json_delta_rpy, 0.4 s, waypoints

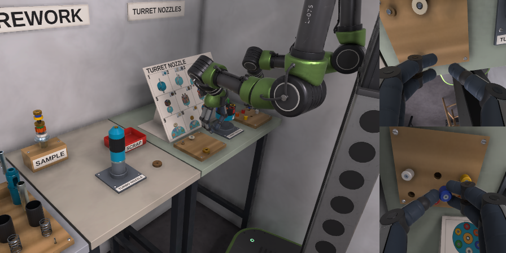R 310 -303 75, 0 0 -100, 5 100 0, 8, tips 0 -12 145, 12 13 146, -12 13 147. L 348 35 93, 0 0 -100, -48 -88 0, 15, tips 0 16 145, 12 -16 146, -12 -16 147. Base. Camera -11 961 602, 39 -80 -46, -88 -47 6

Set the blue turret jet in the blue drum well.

{"right": {"position": {"x": 90.2, "y": 113.8, "z": 87.7}, "rotation": {"roll": 0.4, "pitch": 0.4, "yaw": 8.4}, "grip": 0.00, "thumb": {"thumb_x": 0.0, "thumb_y": 5.2, "thumb_z": -1.8}, "index": {"index_x": 0.0, "index_y": -3.6, "index_z": -1.1}, "middle": {"middle_x": 0.0, "middle_y": -3.8, "middle_z": -1.2}}, "left": {"position": {"x": 0.3, "y": -0.1, "z": -0.1}, "thumb": {"thumb_x": 0.0, "thumb_y": 0.1, "thumb_z": 0.0}, "index": {"index_x": 0.0, "index_y": 0.2, "index_z": 0.1}, "middle": {"middle_x": 0.0, "middle_y": 0.5, "middle_z": 0.0}}, "base": {"forward": -0.1, "left": 0.1, "turn_left": 0.0}}
